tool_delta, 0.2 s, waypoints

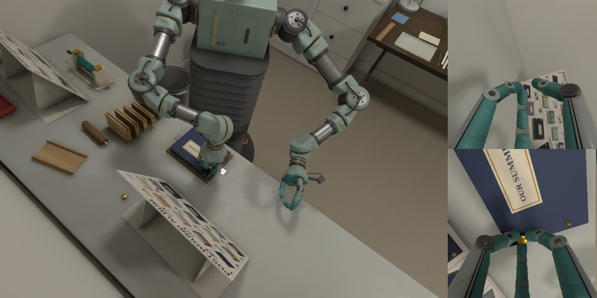R 63 918 543, -1 100 0, 100 1 2, 13, tips 0 -14 147, 12 7 146, -14 7 146. L 340 879 384, -27 8 -96, 15 -98 -12, 12, tips 0 27 147, 8 -4 147, -5 -3 145. Base. Camera 968, 10 82 56, 99 -12 0

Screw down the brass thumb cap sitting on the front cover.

R500501499499501539487t500510495i486496493m512490492 L500500500500500500498i498500499m501500499 B500500500
